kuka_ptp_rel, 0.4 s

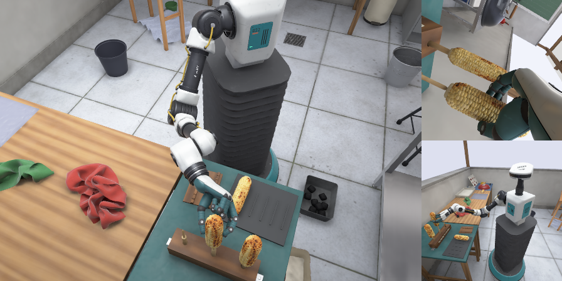R joints 32 28 97 42 -46 -92, 681 -380 240, 88 -41 -23, 42 91 1, 41, tips 15 18 124, 24 74 125, 6 74 125, -10 43 56, -22 42 51. Torso joints 315. Base. Camera 949 -483 989, -58 20 -79, 32 95 0

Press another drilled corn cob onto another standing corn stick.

PTP_REL {A1 -1.84, A2 -0.71, A3 -1.30, A4 0.65, A5 2.67, A6 -2.02}
GRIP(26.0)
